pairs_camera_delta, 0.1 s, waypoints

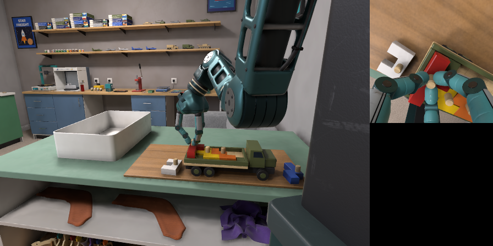R 26 54 680, 2 96 27, 99 3 -17, 8, tips 0 -13 152, 10 6 153, -11 6 152. Base. Camera 329, -1 -97 -26

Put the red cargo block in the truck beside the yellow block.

position x=+0 y=+6 z=+2 grip=-8 thumb thumb_x=+0 thumb_y=+11 thumb_z=-5 index index_x=-14 index_y=-9 index_z=-8 middle middle_x=+13 middle_y=-8 middle_z=-8 | base forward=+1 left=+0 turn_left=+0.0
